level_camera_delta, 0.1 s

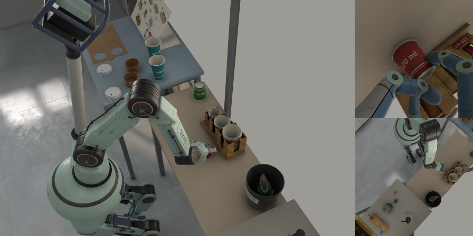R 44 1396 937, 33 74 58, 36 -67 65, 45, tips 0 29 103, 27 15 146, -27 16 146. Base. Camera 1437, -5 77 63, 100 6 0

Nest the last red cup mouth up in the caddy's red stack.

R500497500493497501486i495500500m505499498 B500500500
